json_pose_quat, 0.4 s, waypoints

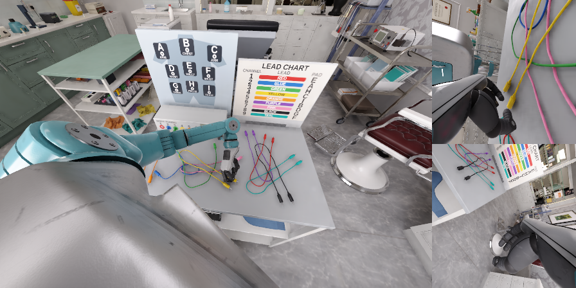R 429 -339 178, 24 -34 -91, 82 57 0, 24, tips 15 27 124, 21 66 125, 4 66 125. L 388 196 23, 13 -51 -85, 97 25 0, 12, tips 18 -28 106, 17 -67 108, 6 -43 74. Base. Head 43 50. Camera 110 53 601, 47 44 -76, 68 -73 0
{"right": {"position": [0.429, -0.339, 0.178], "rotation": [0.191, 0.453, 0.865, -0.099], "gripper": 0.024, "thumb": [0.015, 0.027, 0.124], "index": [0.021, 0.066, 0.125], "middle": [0.004, 0.066, 0.125]}, "left": {"position": [0.388, 0.196, 0.023], "rotation": [0.217, 0.590, 0.759, -0.170], "gripper": 0.012, "thumb": [0.018, -0.028, 0.106], "index": [0.017, -0.067, 0.108], "middle": [0.006, -0.043, 0.074]}, "base": [0.000, 0.000, 0.000], "head": [0.752, 0.871]}

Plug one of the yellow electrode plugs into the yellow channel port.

{"right": {"position": [0.430, -0.339, 0.179], "middle": [0.004, 0.067, 0.125]}, "left": {"position": [0.381, 0.194, -0.003], "rotation": [0.218, 0.590, 0.759, -0.168], "gripper": 0.014, "index": [0.018, -0.067, 0.108], "middle": [0.006, -0.044, 0.073]}}
